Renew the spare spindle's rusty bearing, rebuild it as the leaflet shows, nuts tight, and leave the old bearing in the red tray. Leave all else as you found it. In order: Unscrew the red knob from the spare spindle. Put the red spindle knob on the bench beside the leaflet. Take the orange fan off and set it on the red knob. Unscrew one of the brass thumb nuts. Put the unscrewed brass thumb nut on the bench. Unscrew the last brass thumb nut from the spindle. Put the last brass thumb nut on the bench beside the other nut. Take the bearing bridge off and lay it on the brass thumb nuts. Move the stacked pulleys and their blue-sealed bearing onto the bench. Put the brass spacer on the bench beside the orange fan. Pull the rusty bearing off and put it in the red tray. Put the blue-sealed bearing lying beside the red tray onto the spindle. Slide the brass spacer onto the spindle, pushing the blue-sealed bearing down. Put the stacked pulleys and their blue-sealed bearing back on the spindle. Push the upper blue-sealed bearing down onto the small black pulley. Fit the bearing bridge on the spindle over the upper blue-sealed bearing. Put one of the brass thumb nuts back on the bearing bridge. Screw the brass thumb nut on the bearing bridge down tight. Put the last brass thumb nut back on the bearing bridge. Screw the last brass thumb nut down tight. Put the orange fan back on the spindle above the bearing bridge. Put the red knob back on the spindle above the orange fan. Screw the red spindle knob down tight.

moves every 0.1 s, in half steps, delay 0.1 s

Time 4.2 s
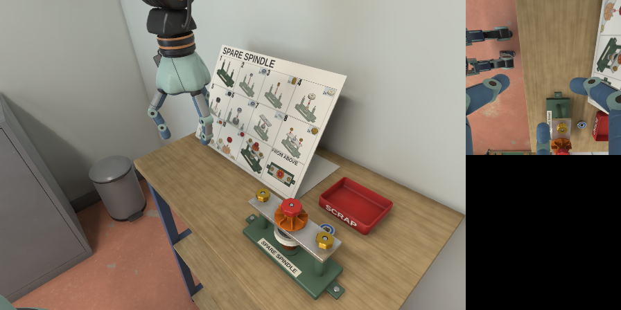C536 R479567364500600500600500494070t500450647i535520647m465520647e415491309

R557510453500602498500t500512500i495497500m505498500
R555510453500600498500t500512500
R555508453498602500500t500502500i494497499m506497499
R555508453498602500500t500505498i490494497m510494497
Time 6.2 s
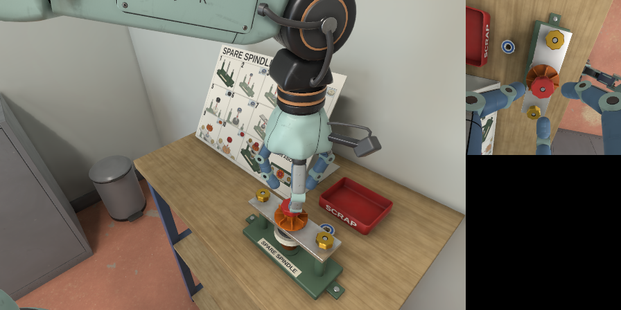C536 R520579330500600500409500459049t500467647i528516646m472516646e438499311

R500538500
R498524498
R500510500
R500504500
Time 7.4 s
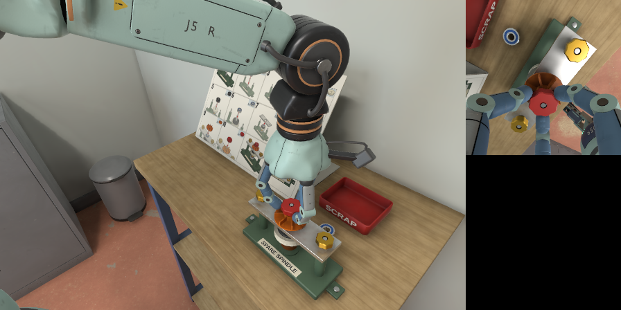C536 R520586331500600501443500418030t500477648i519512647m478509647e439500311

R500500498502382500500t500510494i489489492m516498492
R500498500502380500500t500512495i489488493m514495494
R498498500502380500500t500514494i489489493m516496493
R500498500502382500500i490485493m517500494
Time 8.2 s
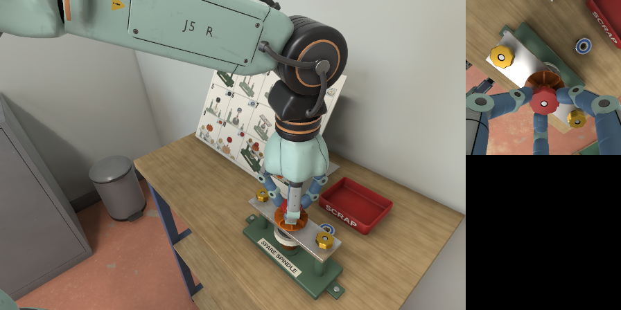C536 R520586330500600500592500460027t500478645i521513646m482508645e439500311

R503498506502382500500i486485492m513500495
R501498506502382500500
R499498506500378500500
R499498504500380500500
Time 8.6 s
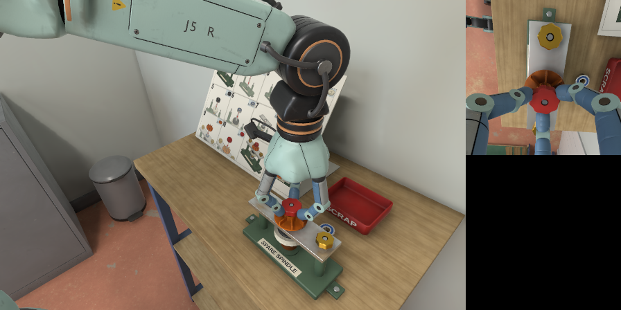C536 R520586330500600501589500546027t500478645i522512646m483509645e439500311

R497498504502380500500i486484491m513500494
R497498504502382500500
R494498503500380500500
R494498501500380500500m513501495
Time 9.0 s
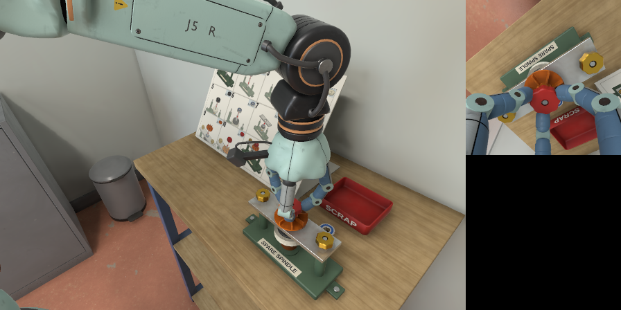C536 R521586330500600501521499598027t500478645i522512646m483509645e439500311

R494498501500378500500
R494498499500382500500
R494498499502382500500
R496498497502380500500i486483490m513501495
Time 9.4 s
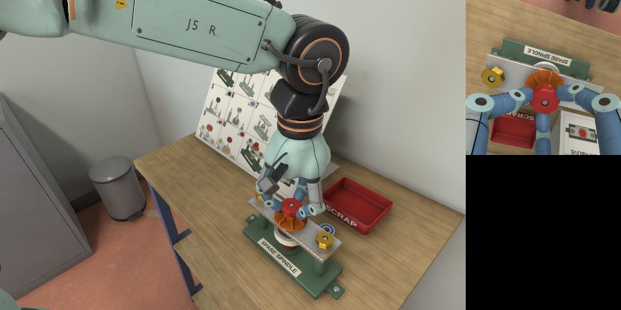C536 R520586331500600500437500578028t500478645i521512646m483510645e439500311

R495498495500380500500
R495498495500390500500
R497498494500428500500
Ri487483491m512502495
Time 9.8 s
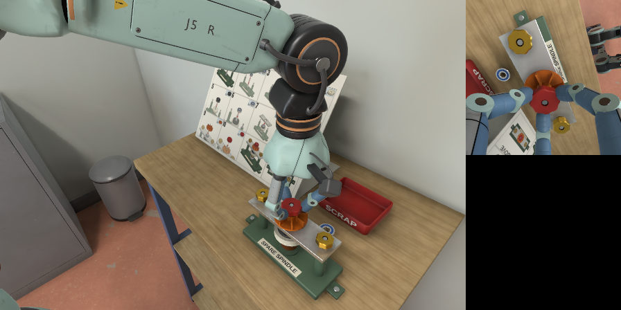C536 R520586331500600500400500507028t500478645i521512646m483510645e439500311

hold
hold
R500500498500500500500
hold
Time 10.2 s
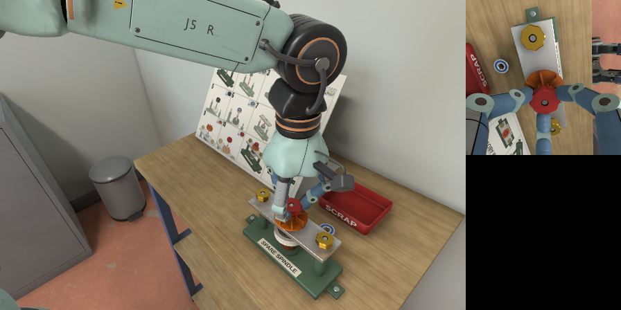C536 R520586331500600500400500502028t500478645i522512646m483510645e439500311

Ri486483491m511502497
hold
R500500500500500500500
Rm509501497
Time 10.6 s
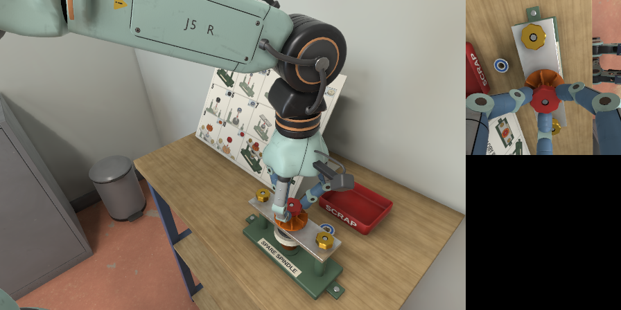C536 R520586332500600500400500501028t500478645i523511646m485511645e439500311

R500500498
hold
R500500500500500500500t501512495i483485490m507500497
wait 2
Rt501512495m506499498
Rt501509496i486488493m505499498
R499500494500508500500t500504499i494495498m502500500
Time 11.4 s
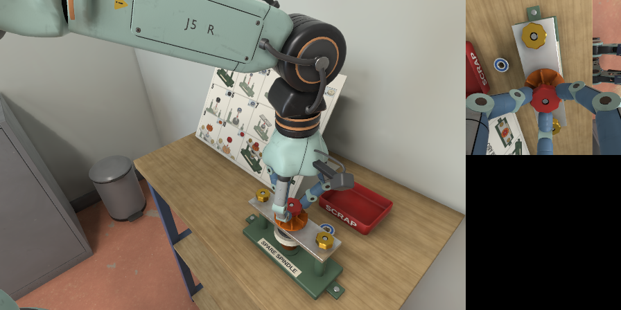C536 R520586332500600500400500501028t500478645i524511646m485511645e439500311

R501498490500522500500t500499500i501500500m499501500
R501498490500558500500t500497500i503501500m498502500
R499500492498596500500t500496499i505502500m497503499
R498500498498616500500t500490500i507505500m490505500
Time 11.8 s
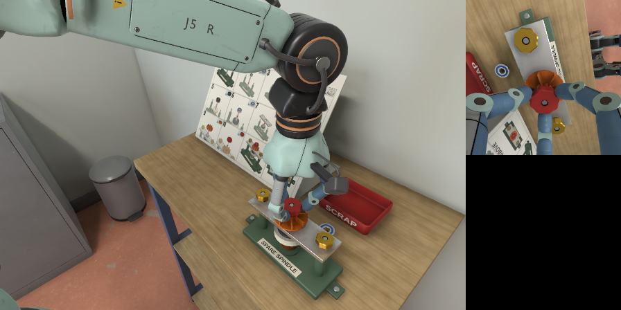C536 R520586331500600500405500531034t500475646i525511646m481514646e439500311

R500500502498616500500i505505500m487503500
R502500500500620500500t500493501m488503501
R500500500500620500500m495501501
R500500500498620500500
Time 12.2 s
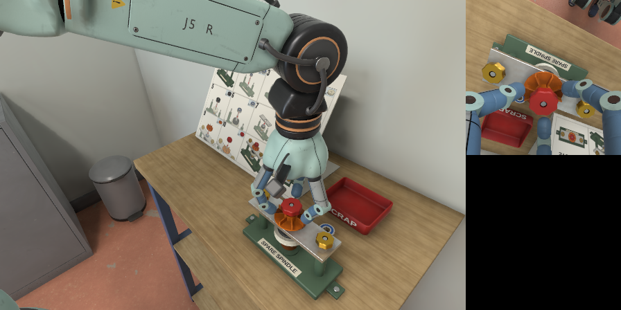C536 R520586330500600500464500593053t500466646i530516646m469518646e438499311

R500500500498618502500m501499500
R500500500500616500500m501499500
R500500500500618500500
R500500500498618500500
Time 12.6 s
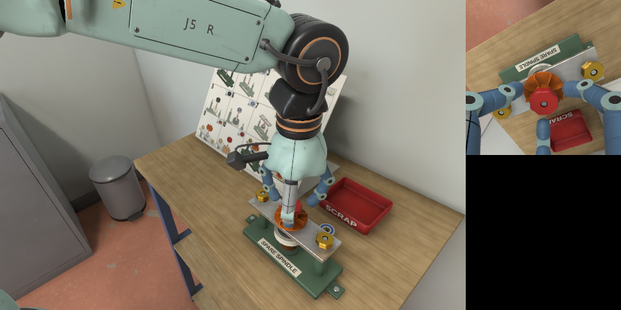C536 R520586330500600500548500588053t500466646i530517646m470517646e439500311

R500500500498620500500
R500500500500620500500
R500500500500620500500
R500500500498618500500
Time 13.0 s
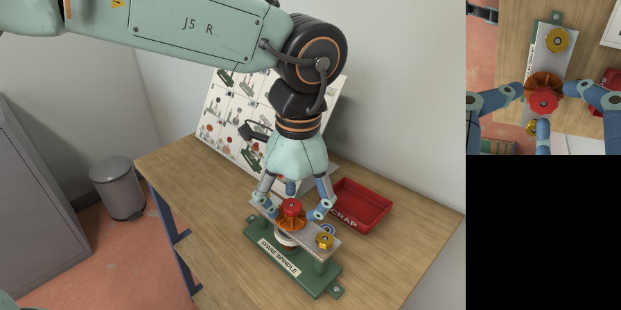C536 R520586330500600500599500517053t500466646i530517646m470517646e439500311

R500500500498618500500
R500500500500618500500
R500500500500616500500
R500500500500620500500
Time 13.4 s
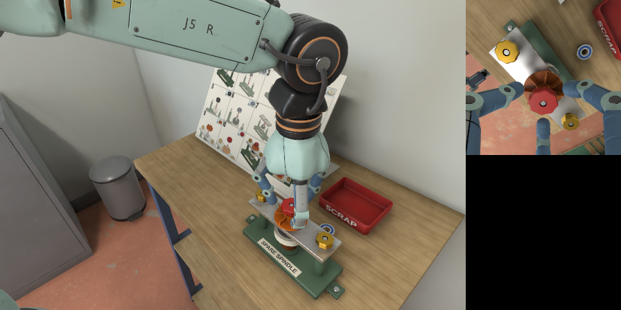C536 R520586330500600500576500435053t500466646i530517646m470517646e439500311

R500500500498618500500
R500500500498618500500
R500500500498620500500
R500500500500618500500
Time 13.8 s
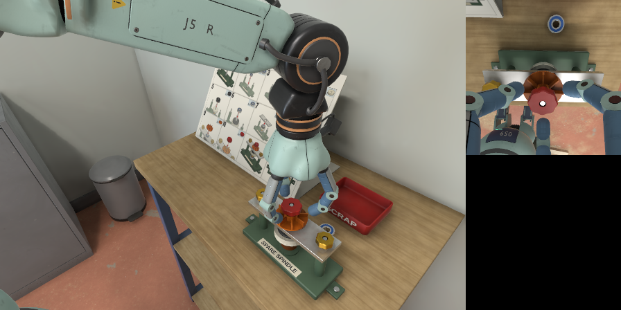C536 R520586330500600500496500400053t500466646i530517646m470517646e439500311

R500500500500616500500
R500500500498616500500
R500500500498612500500
R500500500498574500500
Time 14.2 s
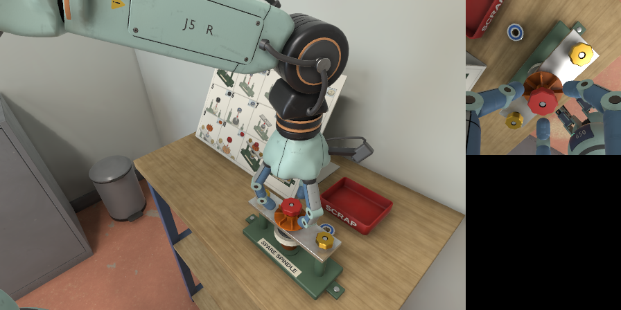C536 R520586330500600500421500439053t500466646i530517646m470517646e439500311

R500500500500530500500
hold
hold
R500500500500492500500t500504500i496499500m504498500
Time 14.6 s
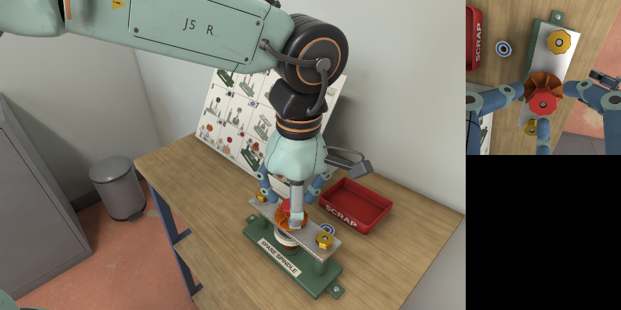C536 R520586330500600500409500458053t500466646i530517646m470517646e439500311

R500500500500476500500t500511500i490495500m510494500
R498500500500438500500t500511500m510494500
R498500500500404500500t500511500i490495500m510494500
R500500500502384500500t500508500i490494500m510495500
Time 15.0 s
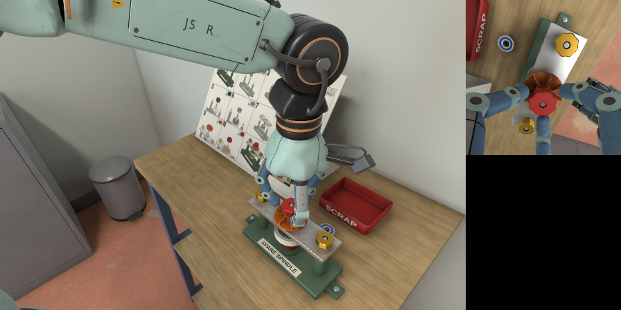C536 R520586330500600500427500431034t500475647i522513646m478512647e439500311

R500500500502382500500t500502499i498499499m504499498
R500500498500382500500t500507496i492495495m511496494
R500502500500382500500t500512494i486491491m518492490
R500500500502380500500t500513494i485491492
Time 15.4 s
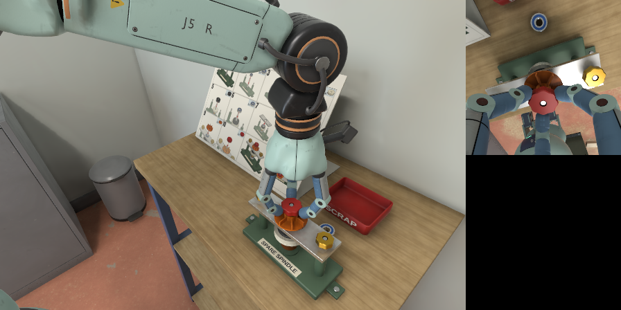C536 R520586330500600500506500400029t500477646i520512646m480510646e439500311

R500498500502380500500
R502498500502380500500
R502498500502382500500m517493492
R500498500502384500500
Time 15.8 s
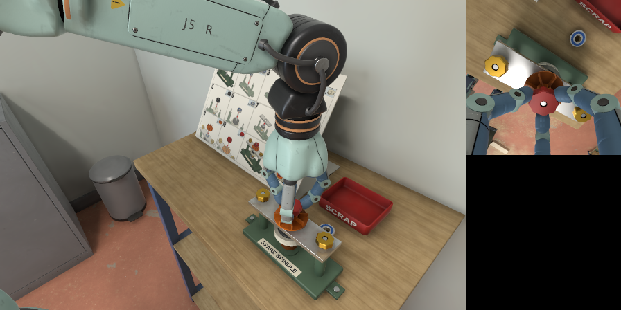C536 R520586330500600500581500442028t500478646i519511646m480510646e439500311

R500498500500382500500
R500498500500380500500
R500498500502380500500
R500498500502380500500
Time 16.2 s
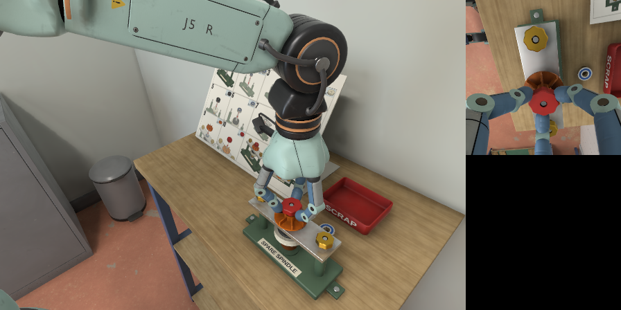C536 R520586330500600500597500526028t500478646i520512646m480510646e439500311

R500498500500382500500
R500498500500382500500
R498498500500378500500
R498498500502380500500m517494492
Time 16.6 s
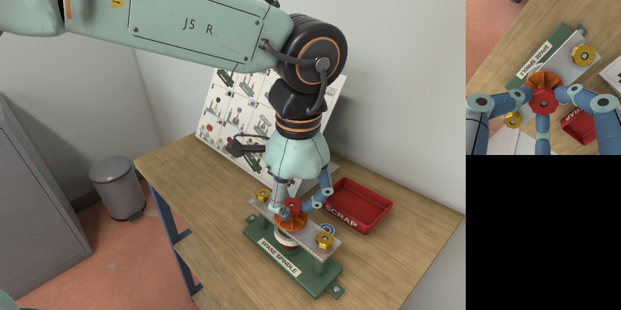C536 R520586330500600500541500591028t500478646i520512646m480510646e438499311

R498498500502380502500
R498498500500382502500
R498498500500380500500
R498498498502384500500
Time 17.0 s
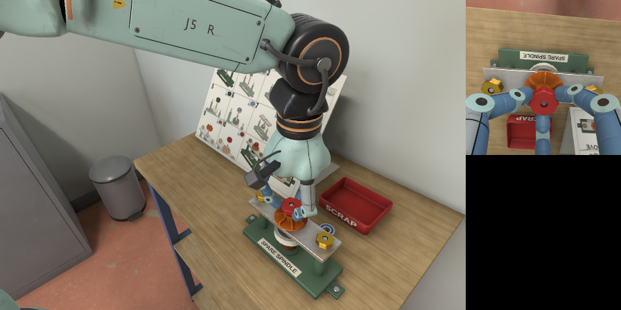C536 R520586331500600500455500589028t500478646i520512646m480511646e439500311

R498498498502382500500
R498498498500382500500
R498498498500388500500
R500500498500430500500t500511495i486490492m518494491
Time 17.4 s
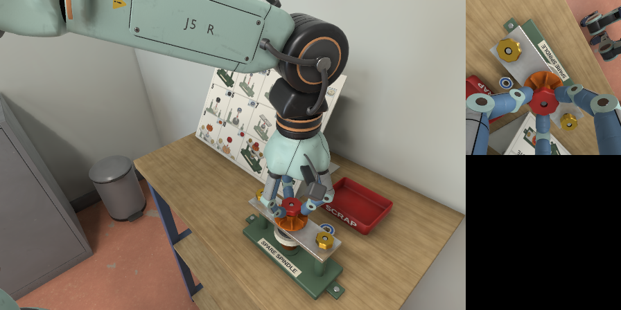C536 R520586331500600500403500522028t500478646i519512646m480511646e439500311

R500498498500474500500
hold
hold
R500498498500510500500t500508496i489493494m513496494
